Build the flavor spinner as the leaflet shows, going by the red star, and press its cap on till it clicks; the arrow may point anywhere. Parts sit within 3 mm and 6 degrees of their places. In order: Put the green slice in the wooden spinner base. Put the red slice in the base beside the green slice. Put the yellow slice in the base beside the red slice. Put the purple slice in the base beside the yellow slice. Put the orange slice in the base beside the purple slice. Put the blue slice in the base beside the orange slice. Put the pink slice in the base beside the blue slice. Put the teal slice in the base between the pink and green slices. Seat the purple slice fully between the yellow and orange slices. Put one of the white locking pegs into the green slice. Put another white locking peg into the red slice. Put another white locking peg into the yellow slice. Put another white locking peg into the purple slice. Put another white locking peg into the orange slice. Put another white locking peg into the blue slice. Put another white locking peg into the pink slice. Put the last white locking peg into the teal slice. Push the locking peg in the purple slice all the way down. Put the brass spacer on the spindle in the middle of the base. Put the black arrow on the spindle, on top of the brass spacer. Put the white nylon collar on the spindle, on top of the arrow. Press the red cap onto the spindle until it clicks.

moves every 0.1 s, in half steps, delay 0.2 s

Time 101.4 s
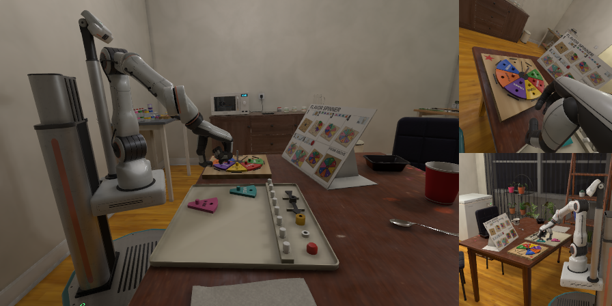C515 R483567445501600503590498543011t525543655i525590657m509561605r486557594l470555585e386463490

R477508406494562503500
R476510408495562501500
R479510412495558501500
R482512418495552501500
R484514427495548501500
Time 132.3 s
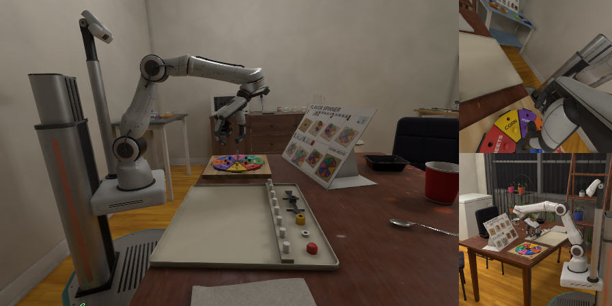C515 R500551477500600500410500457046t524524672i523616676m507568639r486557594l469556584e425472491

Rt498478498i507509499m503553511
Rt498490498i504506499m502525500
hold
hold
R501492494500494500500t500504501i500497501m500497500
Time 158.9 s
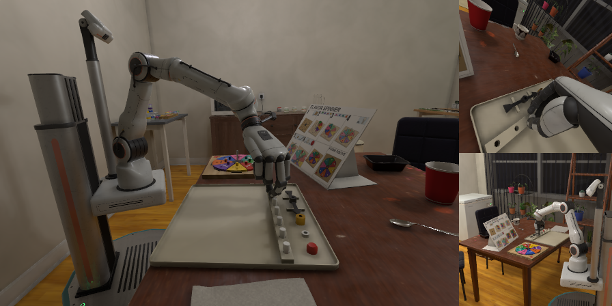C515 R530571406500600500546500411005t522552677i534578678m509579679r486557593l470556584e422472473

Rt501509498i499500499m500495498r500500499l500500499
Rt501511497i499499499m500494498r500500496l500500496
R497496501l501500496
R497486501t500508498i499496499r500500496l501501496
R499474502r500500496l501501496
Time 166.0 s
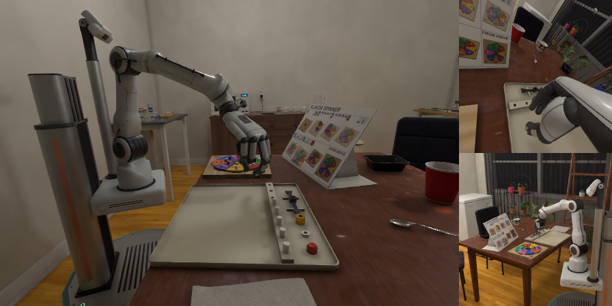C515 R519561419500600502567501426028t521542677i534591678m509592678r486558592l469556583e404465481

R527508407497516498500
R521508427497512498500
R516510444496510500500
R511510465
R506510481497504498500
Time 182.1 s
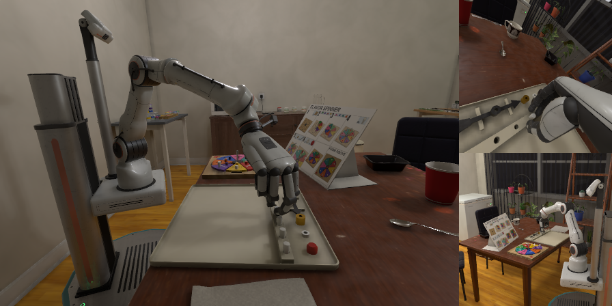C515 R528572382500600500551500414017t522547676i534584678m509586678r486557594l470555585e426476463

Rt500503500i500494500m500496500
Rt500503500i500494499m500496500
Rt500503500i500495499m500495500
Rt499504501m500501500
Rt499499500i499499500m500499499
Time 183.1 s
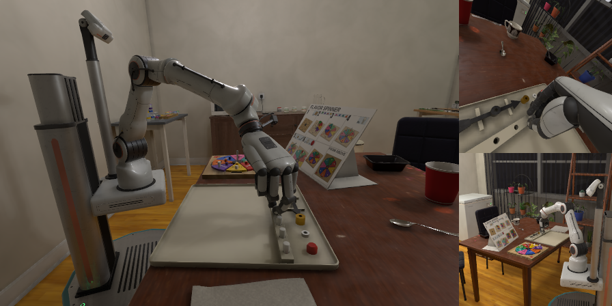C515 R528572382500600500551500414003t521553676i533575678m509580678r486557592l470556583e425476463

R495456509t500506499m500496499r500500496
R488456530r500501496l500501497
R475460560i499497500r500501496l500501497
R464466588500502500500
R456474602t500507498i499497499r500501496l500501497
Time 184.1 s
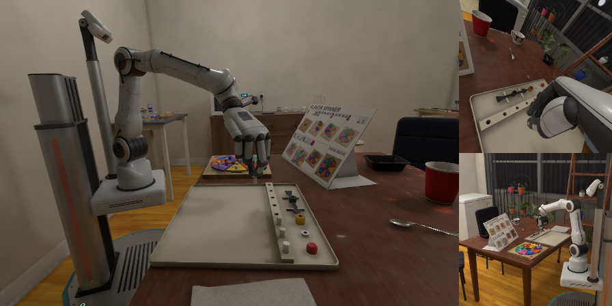C515 R515557415501600499549498413002t521553676i534574678m509579678r486559581l469559573e400464484

R453500614503502502500
R453502614503502502500
R453504614502502504500
R452506616502502504500
R454508612505502503500
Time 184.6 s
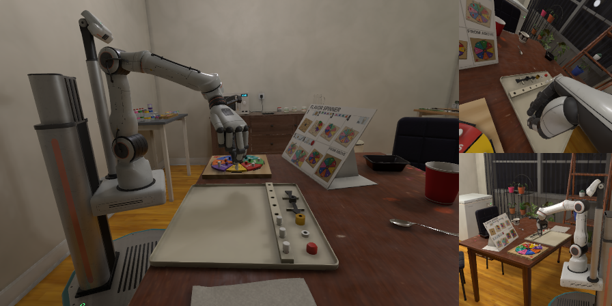C515 R502557446502600499547498412002t521553676i534574678m508578678r486561580l469560573e381464490

R454510612505502503500
R454510612
R458512605503502502500
R463514594
R469514579
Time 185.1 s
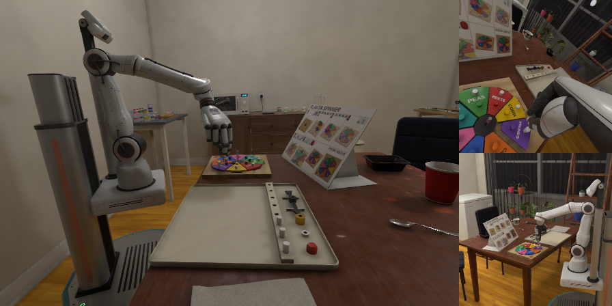C515 R488559479502600498545497411002t521553676i534574678m508578678r486561580l469560573e371465485

R476514562504500505500
R484514544
R491516525
R497512510
R499504502503500502500
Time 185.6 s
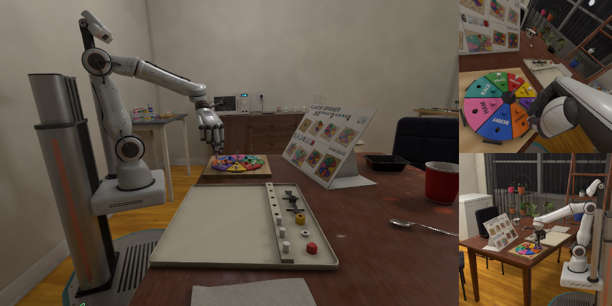C515 R482563494501600498544498410002t521553676i534574678m508578678r486561580l469559573e373465483

R500500500
hold
hold
hold
hold
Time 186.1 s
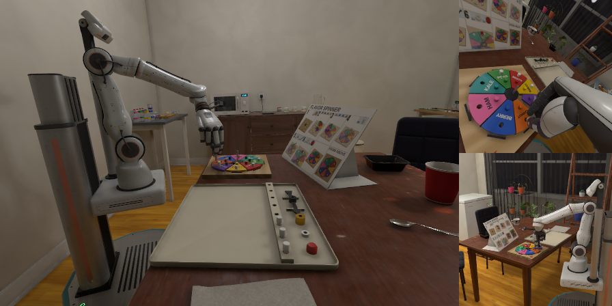C515 R482564495500600500544500410002t521553676i534574678m508578678r486561580l469560573e374465483

R501500498
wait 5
R499506497
R500512496
R502514497
R501514498
R498516499
R498516499t499506498i499497499
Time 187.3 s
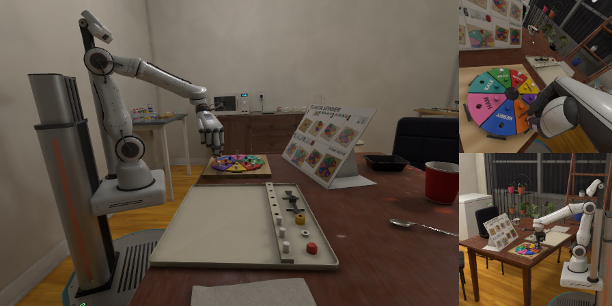C515 R482567494500600500544500410002t521553676i534574678m508578678r486561580l469560573e375464484

Rt499505499i500498500m500496498
hold
Ri500498499
hold
R500500500
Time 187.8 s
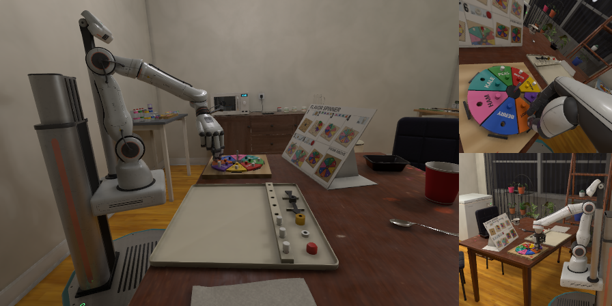C515 R482569494500600500544500410002t521552677i534574678m509579678r486561580l469559573e375464484

R501506498
R499510497t499506498m500495498
R499510497
R499508497
R499506497t499507498i499498499m500494497
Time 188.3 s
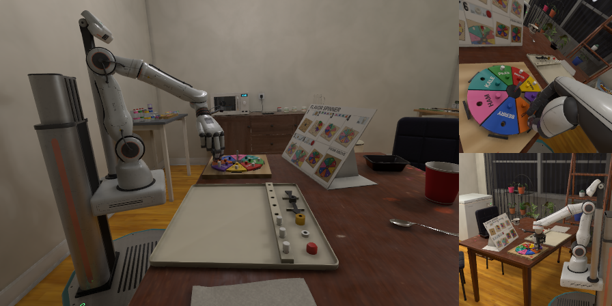C515 R482570494500600500544500410002t521553676i534574678m509579678r486561580l469560573e376464484

hold
hold
Rt500506499m499495498
R500498500t500502499i500499500m500498499
Rt500499500i500501500m500501500
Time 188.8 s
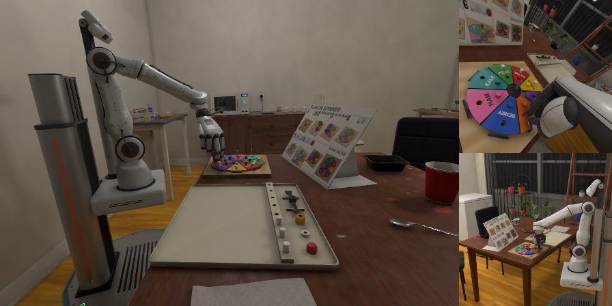C515 R482571494500600500544500410002t521552676i534574677m509578678r486561580l469560573e376464484

R501496498t500499500i500501500m500502500
R499488497t500498500i500502500m500502500
R500478496t500497500i500503500m500502500
R509470473t500494500i500508500m500506500r500499502l500499502
R518468444t500490500i500515500m500511499r500498506l500500504
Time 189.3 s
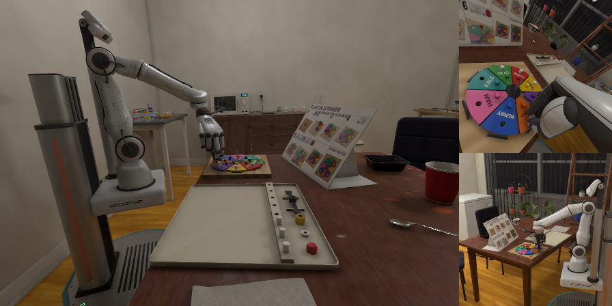C515 R482568493500600500544500410008t521549676i534577678m509582678r486561580l469559573e375464484

R529474417t500493500m500509500r500498505l500498505
R535482398t501497500r500498509l501497508
R538488388
R538492386r500499507l501499505
R539492384497500498500r500500503
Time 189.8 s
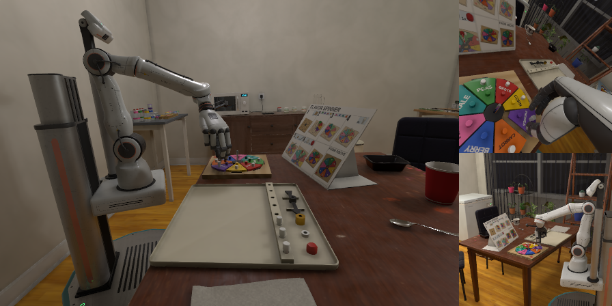C515 R490563471499600502544502410028t521542677i534591678m509591678r486558590l469556581e374464488

R539494384r500500502l501500502
R540496382
R539498384497500498500
R538498386
R540498385
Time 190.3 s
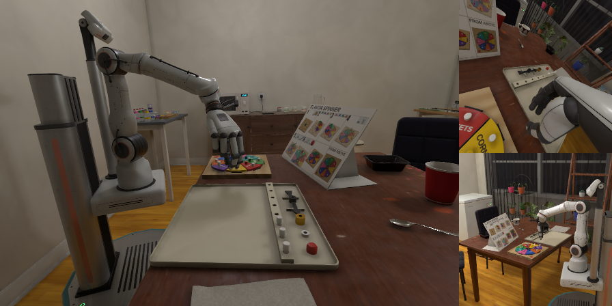C515 R501561439499600502545502411028t522542677i534591678m509591678r486557593l470556584e387463489

R540500385495500497500
R539500384
R539500384
R540502385497498498500
R539504387
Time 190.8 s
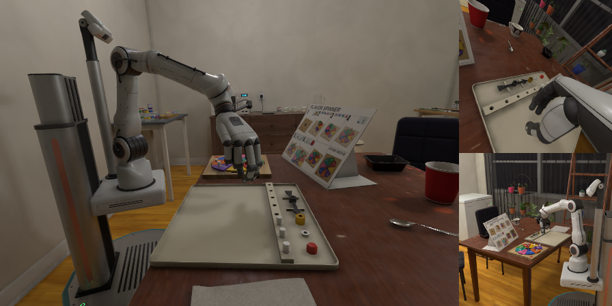C515 R513561404499600501546502411028t522542677i534591678m509591678r486557593l470556584e406466479

R537506390
R534506400
R532508412498500496500
R524508431
R519508446
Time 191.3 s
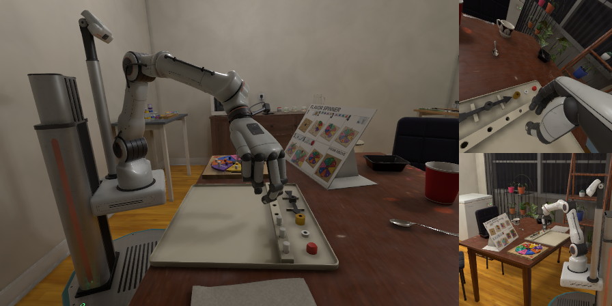C515 R522563378499600501546502411028t522542677i534591678m509591678r486557593l470556584e422474464

R513506466
R506506481
R502504492
hold
hold
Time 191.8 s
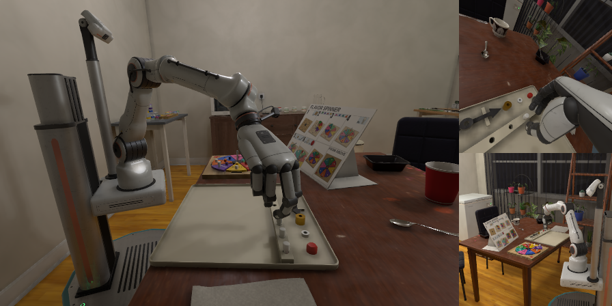C515 R525565369500600501546501411028t522542677i534591678m509591678r486557593l470556584e426478458

hold
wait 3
R498496503
hold
hold
hold
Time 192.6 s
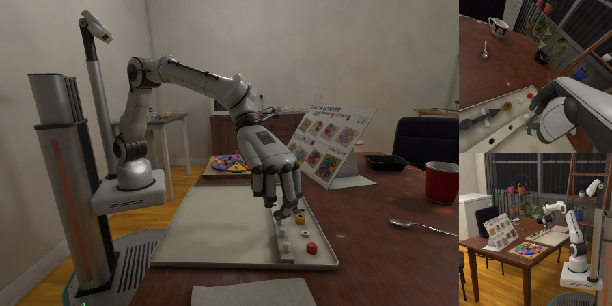C515 R525565369500600500546500411028t522542677i534591678m509591678r486557593l470556584e426478459

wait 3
R503504502
R510512503
R510520503
R505522503
R501518503
R499512502
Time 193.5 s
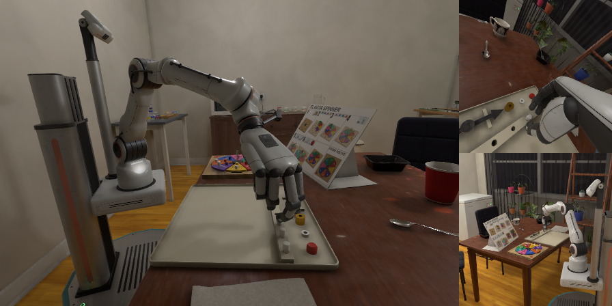C515 R527570369500600500546500411028t522542677i534591678m509591678r486557593l470556584e428480458

hold
R499500502
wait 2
Rt500505500i500496500m500494500
hold
Ri500496500m500494499
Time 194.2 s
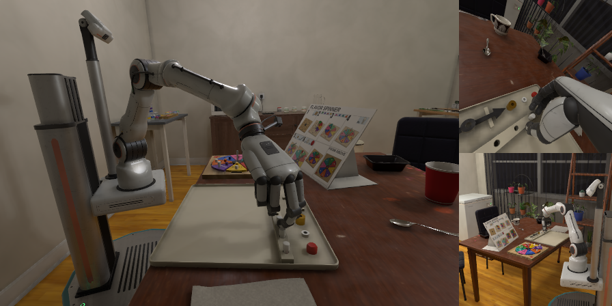C515 R527572369500600500546500411026t522543677i534590678m509590678r486557593l470556584e428480457

Rt500504500i500496500m500494499
Rt500504500i500496500m500495500
Rt500504500i500496500m500496500
Rt499504500i500496500m500496500
Rt499504500i500496500m500495500
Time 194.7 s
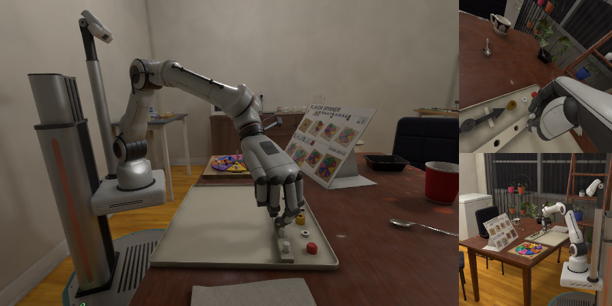C515 R527572369500600500546500411011t522550677i534584678m509581678r486557593l470556584e428480457

Rt500504500i500496500
Rt500499500i500496500m500501500
Ri500495500
Rt500503499i499500500m500498499
Rt500508498i499499499m500495499r500500499l500500499
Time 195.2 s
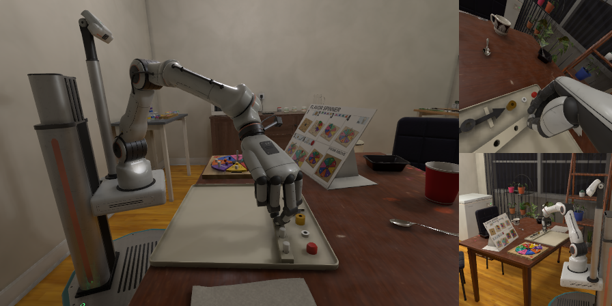C515 R527572369500600500546500411006t521551677i534578678m509579678r486557593l470556584e428480457

Ri499499499r500500496l500500496
R499492502t500508498i499497498l501500496
R499480502i499496499m499495498r500500496l501501496
R497466505r500500496l501501496
R497456510r500500496
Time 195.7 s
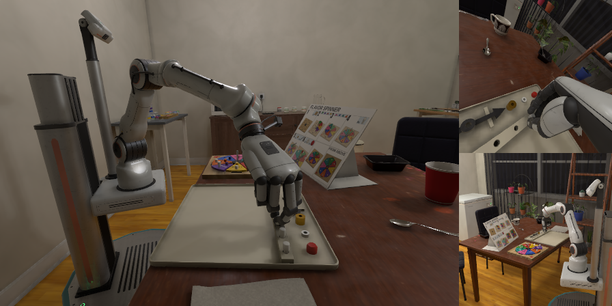C515 R527571369500600500546500411004t521553677i534579678m509578679r486557590l470556581e428480458

R492452530500498500500r500501496l500501497
R481456561500496500500m500496498r499501496l500501497
R476462587500494500500r499501496l500501497
R472468606500494500500t500508498m500495498r499501496l500501497
R469476616501492503500t500509497
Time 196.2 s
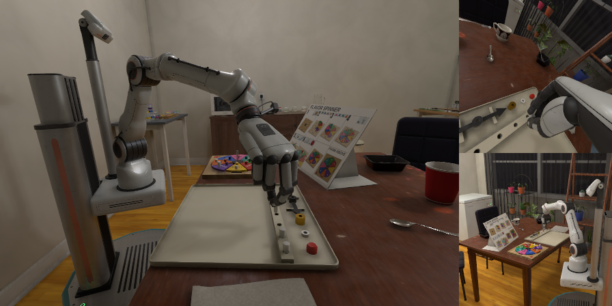C515 R524559382501600500548499413003t521553677i533578678m508578678r486558583l470558575e420473466

R468482617501492503500t500510497i499496498m500494497r500502498l500501498
R468486617502492501500
R468488617503492502500r500502499
R468490617503494502500
R469492618503494502500
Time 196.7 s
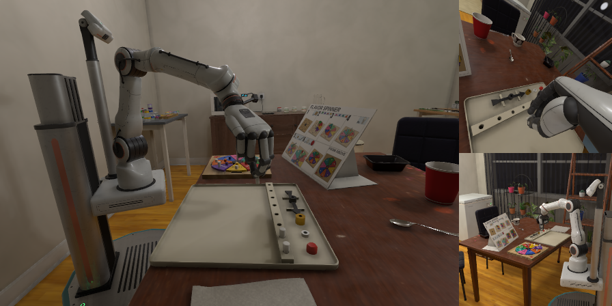C515 R516554413501600499555498416002t522554677i533578677m509577678r486560580l469559572e402465482

R468494620503492502500
R468496620502492504500
R468498617502492504500
R469500616503492502500
R470500617503492502500
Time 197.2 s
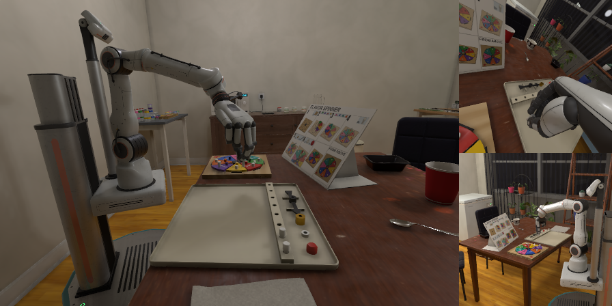C515 R507553446501600498560498420002t522554677i533578677m509577678r486561580l469559572e384463490

R469502618503492502500
R468504620503492502500
R469508618505492503500
R470510617505492503500t499509497i500497499
R470514617503492502500
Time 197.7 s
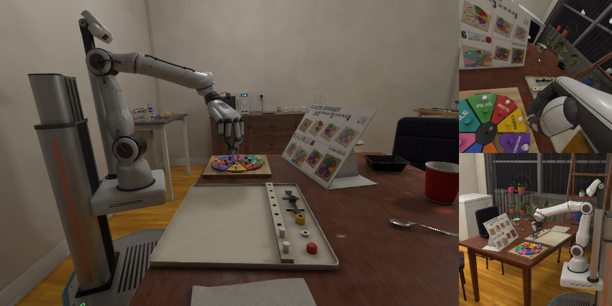C515 R499553478501600498565498424002t522554677i533578677m509577678r486561580l469559572e373465487

R473516609503492502500
R476520595504492505500
R480526579504494505500
R486528561503496502500
R492528539
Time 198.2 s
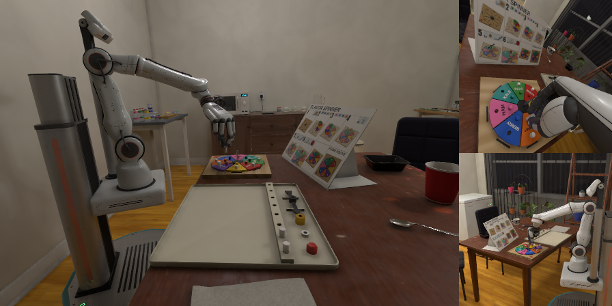C515 R492557504501600498570498428002t521554676i534578677m509578678r486561580l469559572e375464483

R496522519503498502500
R499516506
Rt498507498i499498500
Rt498506498i499499500
hold
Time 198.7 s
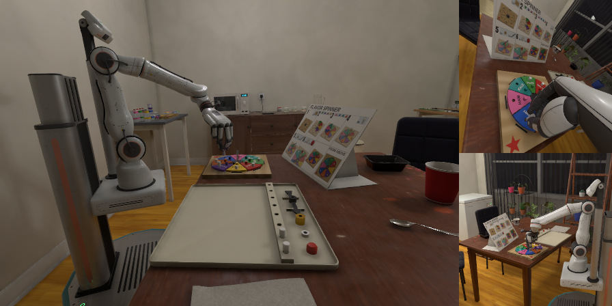C515 R490564512500600499571500429002t521554676i534578677m509578678r486561580l469559572e378464484

Rm500495497
hold
hold
R502500497
hold
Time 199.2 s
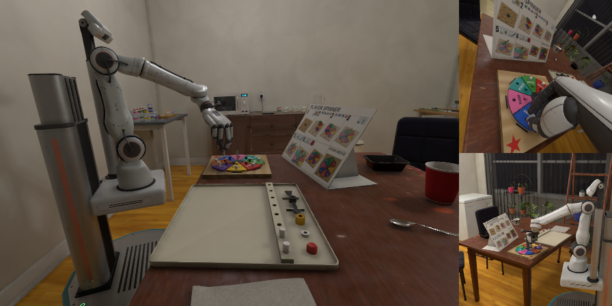C515 R490563512500600500571500429003t521553676i533578678m509578678r486561580l469559572e378464484

hold
R498500499
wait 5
R501506498
R501512498
R498514499
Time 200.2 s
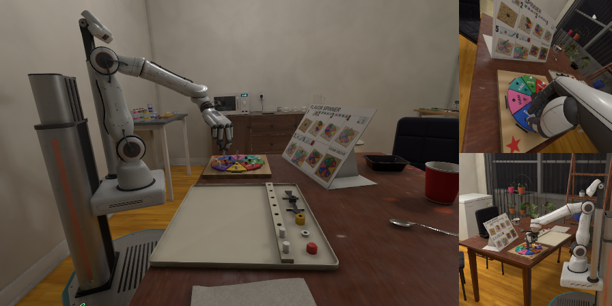C515 R490564511500600500571500429003t521553676i533578678m509578678r486561580l469559572e378464484

R498514499
R500514500
R501512498
R501508498
hold
